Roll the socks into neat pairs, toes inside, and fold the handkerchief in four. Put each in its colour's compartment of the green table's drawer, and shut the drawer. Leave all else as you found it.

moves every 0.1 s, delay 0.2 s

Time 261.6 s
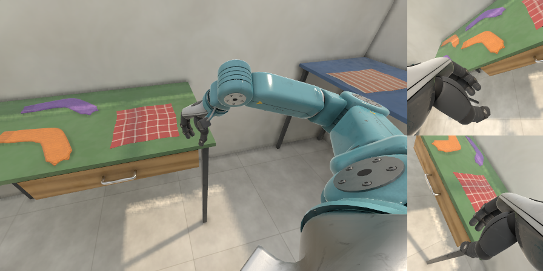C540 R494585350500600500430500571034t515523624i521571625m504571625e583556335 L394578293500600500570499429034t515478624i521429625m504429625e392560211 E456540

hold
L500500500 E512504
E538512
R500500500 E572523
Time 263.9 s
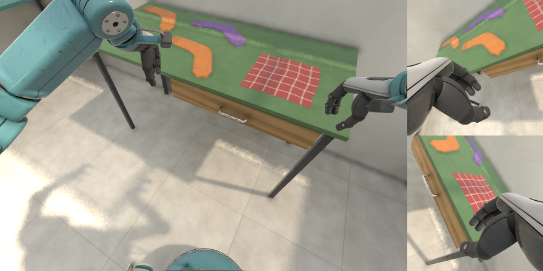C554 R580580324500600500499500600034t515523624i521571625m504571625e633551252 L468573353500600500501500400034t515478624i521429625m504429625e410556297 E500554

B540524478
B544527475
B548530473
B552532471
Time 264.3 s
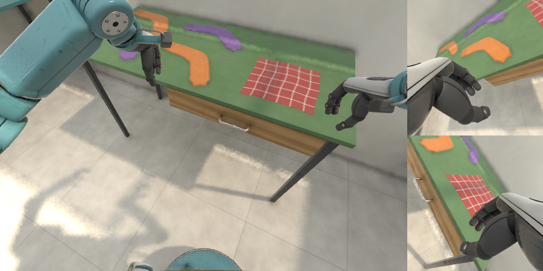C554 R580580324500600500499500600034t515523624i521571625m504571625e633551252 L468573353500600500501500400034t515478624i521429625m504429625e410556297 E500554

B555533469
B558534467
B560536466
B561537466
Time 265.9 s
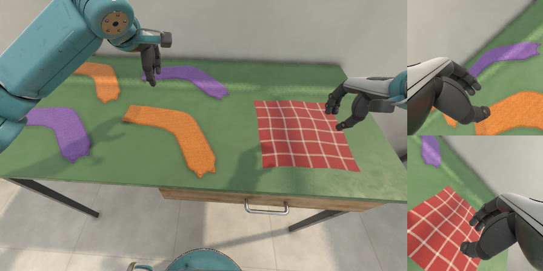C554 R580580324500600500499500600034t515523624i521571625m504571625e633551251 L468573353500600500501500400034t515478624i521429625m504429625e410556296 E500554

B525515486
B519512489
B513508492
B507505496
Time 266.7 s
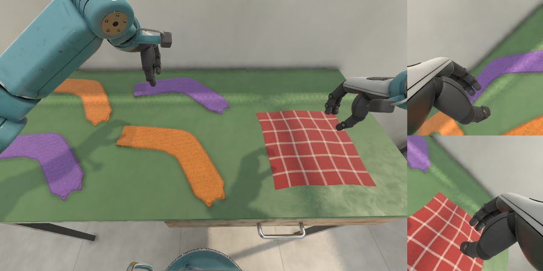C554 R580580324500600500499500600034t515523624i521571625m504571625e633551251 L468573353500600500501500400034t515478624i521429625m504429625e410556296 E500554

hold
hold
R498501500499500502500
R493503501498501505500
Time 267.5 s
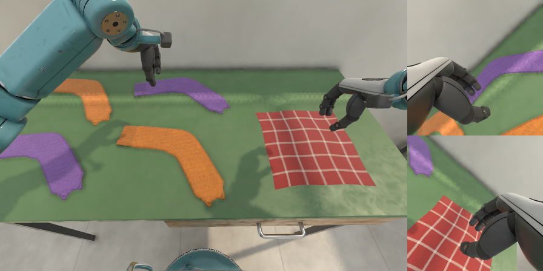C554 R576581324490599497501503600034t515523624i521571625m504571625e632553252 L468573353500600500501500400034t515478624i521429625m504429625e410556296 E500554

R467505501488507525500e493511510
R462503502485508528500e492513512
R458499503482510532500e490514513
R454494503479512535500e489515514
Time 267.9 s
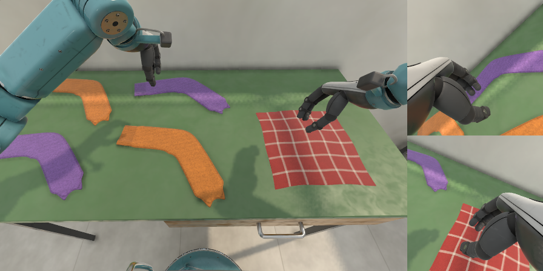C554 R562583324458589484507520598034t515523624i521571625m504571625e630557256 L468573353500600500501500400034t515478624i521429625m504429625e410556296 E500554

R452489505475513536500e487516516
R452484507471514538500e484516518
R453478511466515539500e482516518
R456475515461515540500e480517519
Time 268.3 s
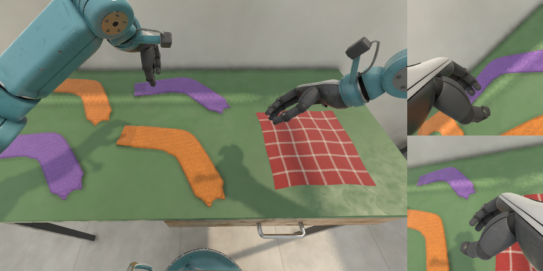C554 R541578325418549472504555584034t515523624i521571625m504571625e625563262 L468573353500600500501500400034t515478624i521429625m504429625e410556296 E500554

R459472521456515540500e477517520
R462471527451514539500e475516521
R466472532446512539500e473514521
R469477537442510538500e470514521
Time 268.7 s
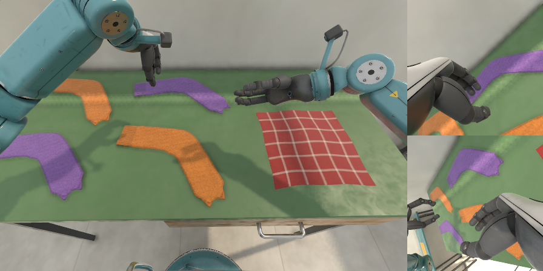C554 R522565333403480484475588540034t515523624i521571625m504571625e617570270 L468573353500600500501500400034t515478624i521429625m504429625e410556296 E500554

R472484543438508537500e468513521
R473492546435506536500e466511520
R472502547432503535500e464509519
R470512547430501534500e462507519
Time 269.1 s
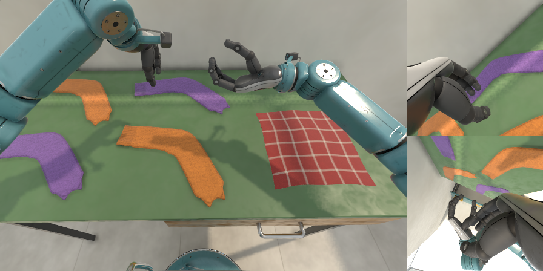C554 R510555351429439536430566473034t515523624i521571625m504571625e604576280 L468573353500600500501500400034t515478624i521429625m504429625e410556296 E500554

R467523544428499534500e460505518
R462532540427499534500e459502517
R458541534425499532500
R456548528425501530500
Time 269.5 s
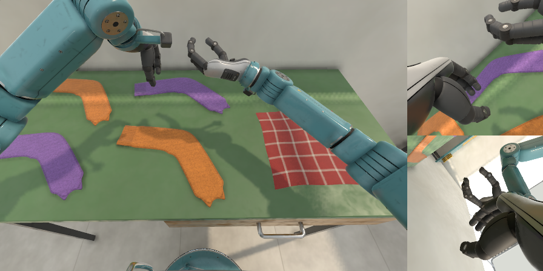C554 R497563373453477585418478448034t515523624i521571625m504571625e587579288 L468573353500600500501500400034t515478624i521429625m504429625e410556296 E500554

R458550520427505525500
R465549512432509519500
R477545506441514511500
R489539502451517505500e479486509
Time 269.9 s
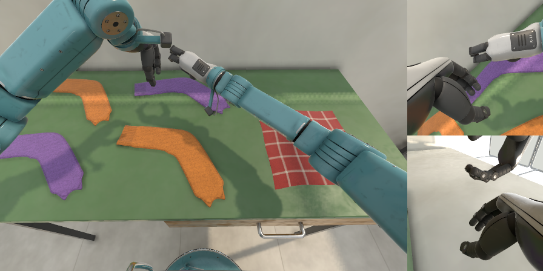C554 R479586383451549572440421513034t515523624i521572625m504571625e569577294 L468573353500600500501500400034t515478624i521429625m504429625e410556296 E500554

R499532500459520500500e484484509
R508525500466522497500e487484508
R513521498471524496500e488485507
R517516497475525495500e489485506
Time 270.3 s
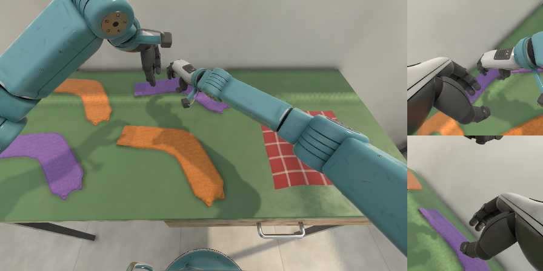C554 R476603382461585536457449574034t515523624i521572625m504571625e559571298 L468573353500600500501500400034t515478624i521429625m504429625e410556296 E500554

R521512496478526495500e490486506
R523509495482526495500e490487506
R524505494485526494500e491486504
R523501493488526494500e490486504
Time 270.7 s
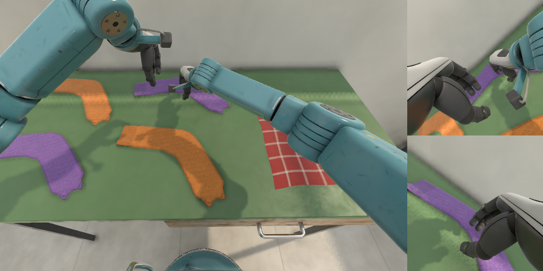C554 R484610380476596515487481597034t515523624i521572625m504571625e555565301 L468573353500600500501500400034t515478624i521429625m504429625e410556296 E500554

R523498492490525494500e491488503
R523497492492524494500e491489503
R521495492494522494500e492489502
R519494492496520494500e493491502
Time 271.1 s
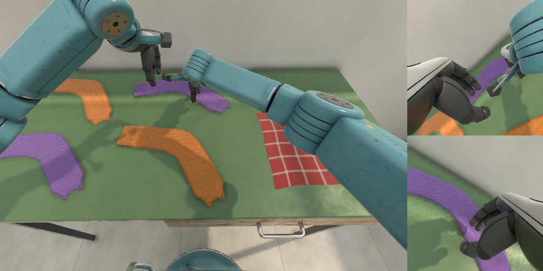C554 R494610377487599506523497597034t515523624i521572625m504571625e552560302 L468573353500600500501500400034t515478624i521429625m504429625e410556296 E500554

R517493493497518494500e493492501
R515493493498515495500e494493501
R512493494499513496500e496494500
R510494495500510497500e496495502
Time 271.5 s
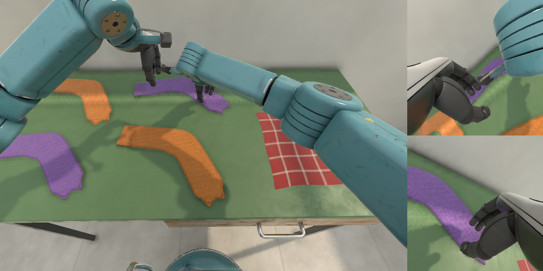C554 R503607373496600503550500587034t515523624i521572625m504571625e549556303 L468573353500600500501500400034t515478624i521429625m504429625e410556296 E500554

R508496496500508497500
R505497498500506498500
R502498499
R501499499
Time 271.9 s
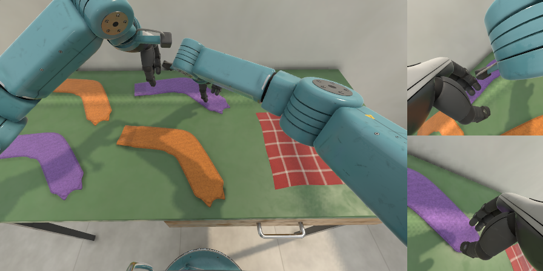C554 R507605371501600503562497579034t515523624i521572625m504571625e548554303 L468573353500600500501500400034t515478624i521429625m504429625e410556296 E500554

hold
hold
hold
L494507508500499500500
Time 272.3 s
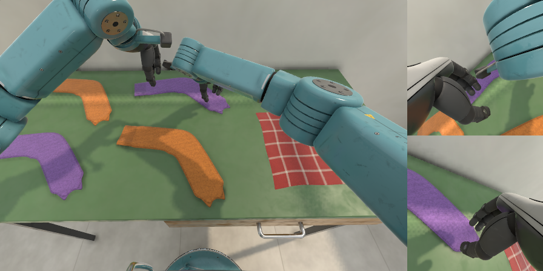C554 R507605371501600503563497578034t515523624i521572625m504571625e547554303 L468573353500600500501500400034t515478624i521429625m504429625e410556296 E500554

L487516517500497500500
L481523526501496500500
L479526530501495500500
L477528532501494500500
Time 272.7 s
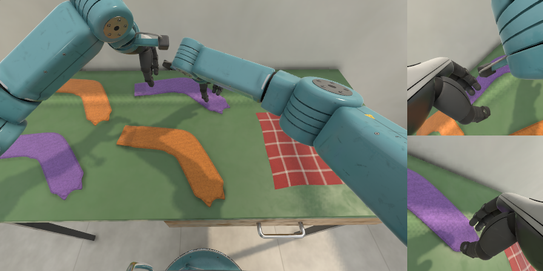C554 R507605371502600503563497578034t515523624i521572625m504571625e548554304 L464577358500600500504500400034t515478624i521429625m504429625e409557296 E500554

L476530532501494500500
L476530533502495500500
L477530533502495500500
L477529533502495500500
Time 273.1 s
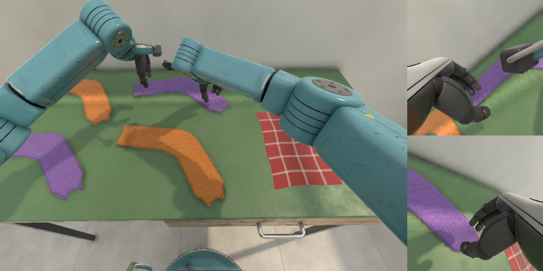C554 R507605371502600503563497578034t515523624i521572625m504571625e548554304 L454589371500600500512500401034t515478624i521428625m504429625e409560294 E500554

L477527531502494501500
L481524527502495501500
L485519522501496500500
L492510513
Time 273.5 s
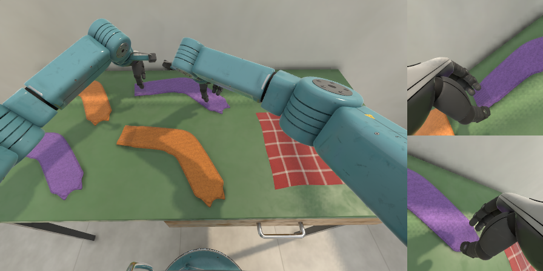C554 R507605371502600503563497578034t515523624i521572625m504571625e548554303 L445601385499600502519502402034t515478624i521428625m504429625e413562296 E500554

hold
L500500500
hold
hold
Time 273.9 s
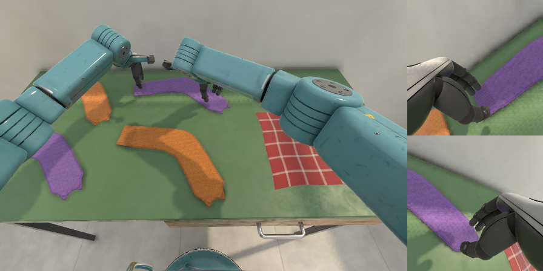C554 R507605371502600503563497578034t515523624i521572625m504571625e548554304 L442605389500600503522503402034t515478624i521428625m504429625e417562297 E500554

hold
R499507500e496499501 L500507501
R499515501e495499500 L499515501
R498521501500500499500 L499521501500501500500
R498523501 L499523502
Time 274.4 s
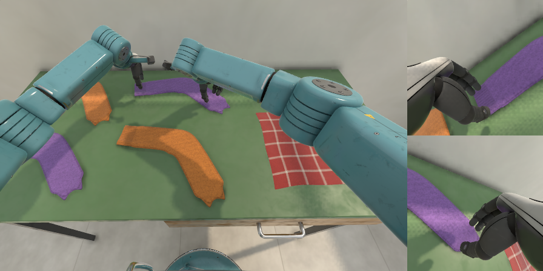C554 R507606371502600503563497578034t515523624i521572625m504571625e547554304 L441606389500600503522503402034t515478624i521428625m504429625e417562297 E500554

R498522500 L499522502
R499519500 L499518501
R500511500 L500511500
L500504500
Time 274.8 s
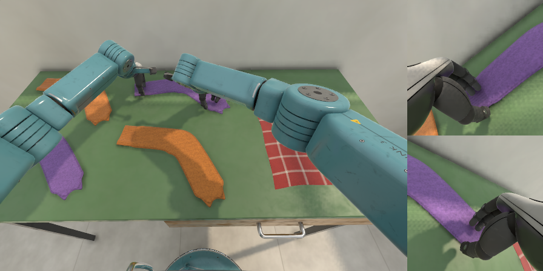C554 R506615372503600502563497578034t515523624i521572625m504571625e543556302 L441615390500600503521503402034t515478624i521428625m504429625e420566296 E500554

hold
R500504500499500500500t500499501
hold
hold
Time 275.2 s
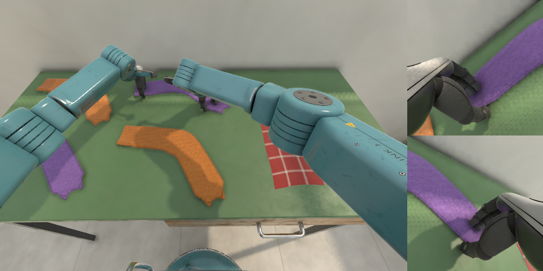C554 R506617372502600503563496578034t515523624i521572625m504571625e543557302 L441617390500600503521503402034t515478624i521429625m504429625e420566297 E500554

Rt500502500i500498500m500498500 Lt500497500i500502500m500502500
Rt500505500i500496500m500495500 Lt500495500i500504500m500504500
R500504500i500496500 Li500504500m500504500
Rt500505500i500495500m500495500 Lt500495500i500504500m500504500
Rt500506500i500495500m500495500 Lt500496500i500504500m500504500
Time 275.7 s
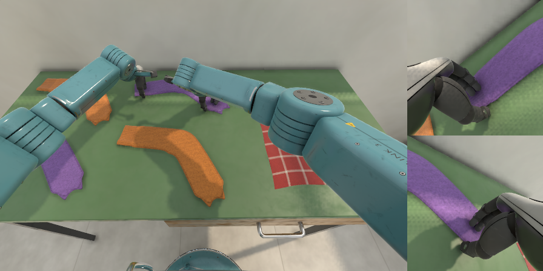C554 R506617372502600502563497578031t515524624i521570625m504570625e542557302 L441617390500600503521503402032t515477624i521430625m504430625e420566297 E500554

Lt500496500i500504500m500504500
Rt500507499i500495500m500495500 Lt500495500i500505500m500504500
Rt500507499i500495500m500495500 Lt500495500i500505500m500504500
Rt500507499i500495500m500495500 Lt500494500i500505500m500504500
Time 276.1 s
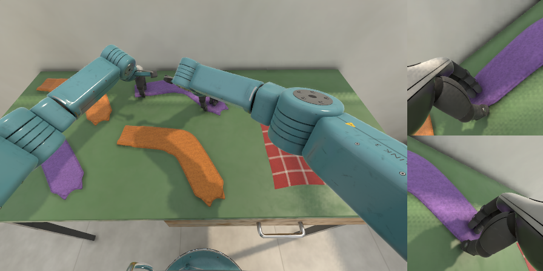C554 R506617372502600502563497578023t515526625i521564625m504564625e542557302 L441617390500600503521503402024t515474625i521435625m504435625e420566297 E500554

Ri500495500m500495500 Lt500494499i500505500m500504500
Rt500504500i500495500m500495500 Lt500493499i500505500m500504500
Rt500504500i500495500m500495500 Lt500494500i500505500m500504501
Rt500504500i500494500m500495500 Lt500496500i500506500m500504500
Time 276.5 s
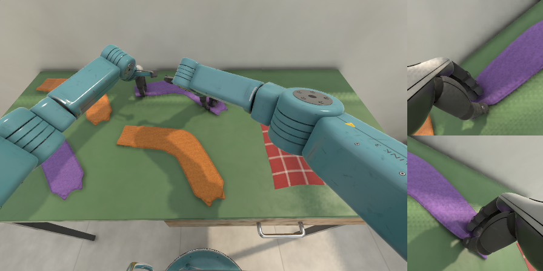C554 R506617372502600503563497578011t515533624i521559625m504558625e542557302 L441617390500600503521503402015t515470625i521440625m504440625e420566297 E500554

Rt500504500i500494500m500495500 Lt500496500i500506500m500505500
Rt500504500i500494499m500495500 Lt500495500i500506500m500505500
Rt500504500i500493498m500495500 Lt500495500i500507499m500505500
Rt500506500m500496500 Lt500494500i500506498m500505500
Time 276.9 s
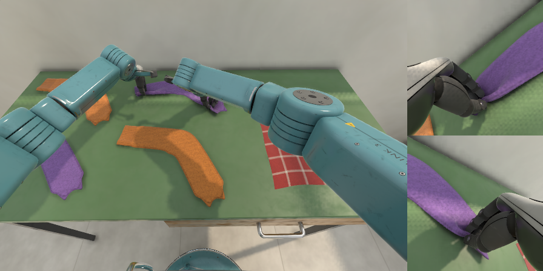C554 R506617372503600503563496578001t515537624i521554626m504552625e542557302 L441617391500600504521504402004t515465625i521446626m504445625e420566297 E500554

Rt501506498i500496499m500499499 Lt500493500m500505500
Rt502516494i499489496m500495497 Lt501493498i499504499m500502499
Rt503526489i498483492m501491495 Lt502482493i498511496m500505497
Rt503529487i497481491m501490495 Lt503473488i498517492m501508495
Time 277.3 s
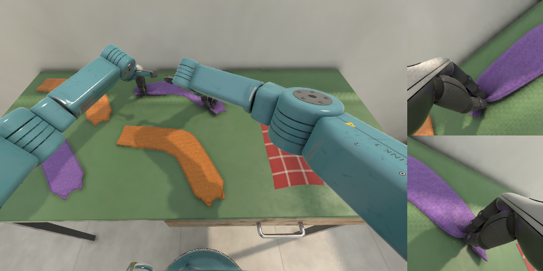C554 R506617372503600503563496578000t515537625i522551626m504549626e542557302 L441617391500600504521504402000t515463626i521450625m504449626e420566297 E500554

Lt503471487i498519491m501509495
hold
hold
L500503500500500500500
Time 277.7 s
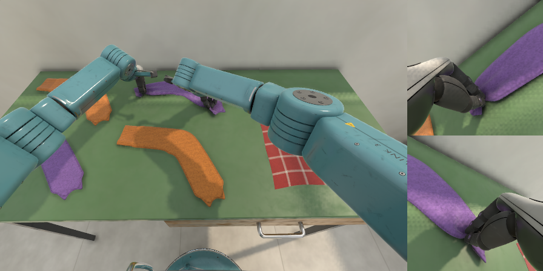C554 R506617372502600503563496578000t514538625i521550625m505549625e542557302 L441617390500600503521503402000t515458624i520453624m505450625e420566297 E500554

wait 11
R500502500 L499501500
R500492500 L499491500e495494501
R500479500 L499478500e492489502
R501465499 L500464500
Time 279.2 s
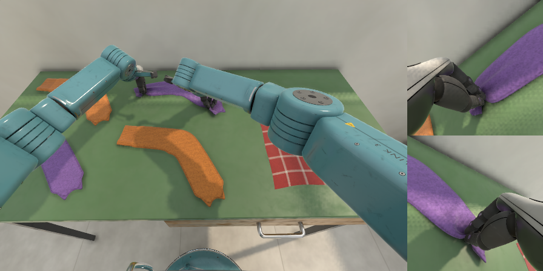C554 R506617372502600502563497578000t514538625i521549625m505549625e542557302 L441617390500600504521504402000t514457624i521453625m505451625e420566297 E500554

R501457499 L501457499
R500454500e507472507 L500454500
R500453500e505468506 L500454500
R500453500e503470504 L500454500t503492497i499504498m499502499
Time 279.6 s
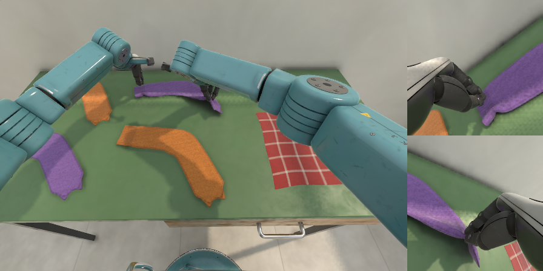C554 R506604372502600502563497578000t514539624i521548625m505549625e546552304 L441604390500600504521504402000t513456624i521453625m505451625e417561297 E500554

R500456500e501472503 L500455500i499502498
R500462500e500473501 L500461500t503489496i499505497
R500470500e500478500 L500470500t504485494i499509496m500504498
R500483500 L500483500t503490497i500506498m500503499
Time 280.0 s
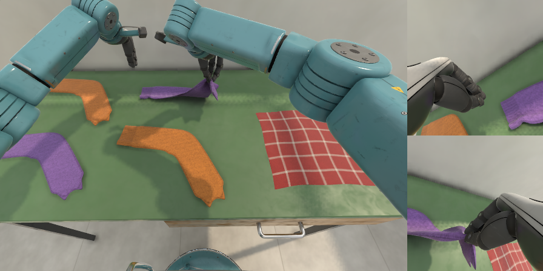C554 R506584372502600502563497578000t514539624i521548625m505549625e548539306 L441584390500600503521503402000t513457624i521451625m504451625e416553300 E500554

R500495500 L501495500t502499499i500501500m499500500
Lm500499500
Lt501500499i500501500
Lt501498499m501500500
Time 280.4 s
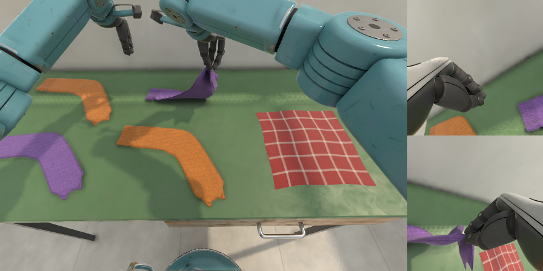C554 R506576371502600502563497578000t514539624i521548625m505549625e547533306 L441576390500600503521503402000t514456624i522450625m504450625e416548301 E500554

Lm500501500
hold
hold
Li499501499
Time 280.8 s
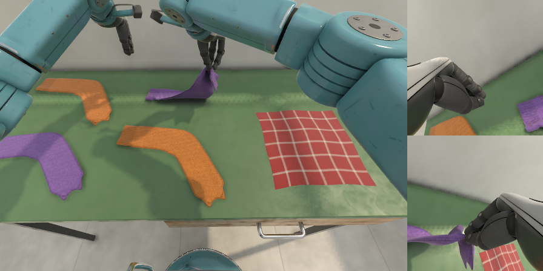C554 R506576371502600502563497578000t514539624i521548625m505549625e547533306 L441576390500600503521503402000t514458623i522450626m504450625e416548301 E500554

hold
Lm501501499
hold
L501503499500501500500t501502500i500497500m500497500
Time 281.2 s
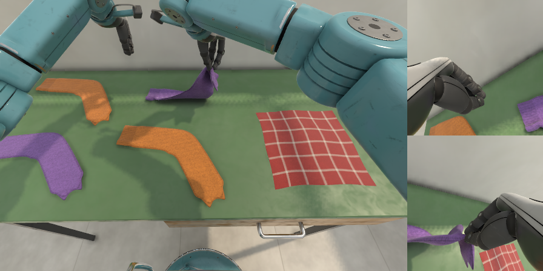C554 R506576371502600502563497578000t514539624i521548625m505549625e547533306 L441576390500600503521503402000t514458623i522450625m504450625e416548301 E500554

L503508498500502500500t501515501i502485502m500490500
L506512497500504500500t501526501i501476502m500478502
L507515496500505500500t500525500i500477500m500476500
L508517495500505500500i499484499m500482500
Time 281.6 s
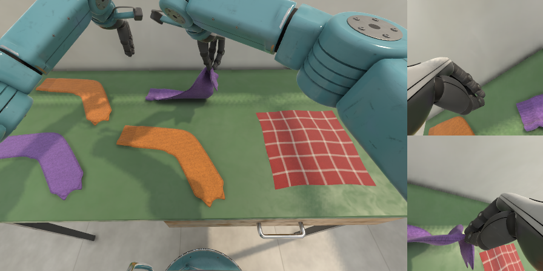C554 R506576371502600502563497578000t514539624i521548625m505549625e547533306 L442577390500600503519503402000t514461624i522445626m504447625e416549300 E500554

L508518495500505500500t500507500m500490500
L509517495500506500500m500496500
L509517495500506500500t501500501i499500500
L509518495500505500500i499500499
